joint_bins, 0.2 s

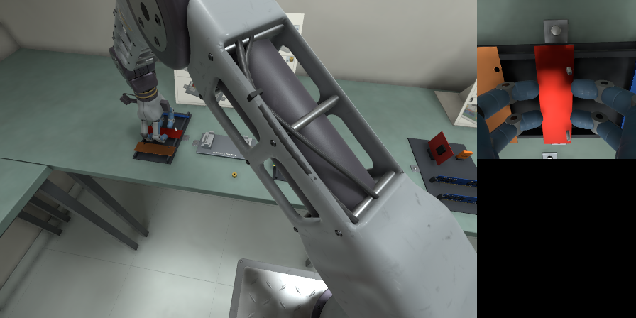R joints -50 56 72 0 52 50, 713 534 13, -1 0 -100, 100 0 -1, 30, tips 18 -24 130, 18 22 130, -18 22 130, -18 -23 131. Torso joints 435. Camera 272 203 546, 58 10 -81, 17 -98 0

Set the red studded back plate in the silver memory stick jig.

129 123 132 128 129 127 31 128 128 128 128 128 128 128 128 128 128 128 128 128
